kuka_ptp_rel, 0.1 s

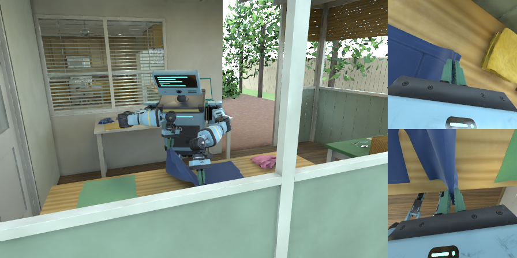R joints 120 21 -85 115 93 -99 59, 398 -49 984, 4 -8 -100, 57 -81 9, 11. L joints 117 13 -103 48 77 -66 77, 748 184 910, 41 14 -90, 57 -81 14, 6. Torso joints 412. Base. Camera 1984 262 1547, -96 -9 -26, -9 100 -2

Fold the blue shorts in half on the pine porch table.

R: PTP_REL {A1 0.03, A2 0.01, A3 0.04, A4 -0.24, A5 0.12, A6 -0.08, A7 0.28}
R: GRIP(5.6)
L: PTP_REL {A1 -0.20, A2 -0.30, A3 0.08, A4 -0.75, A5 0.09, A6 0.14, A7 -0.43}
L: GRIP(4.1)
SET_base({forward -1.5, left 0.1, turn_left 0.03})
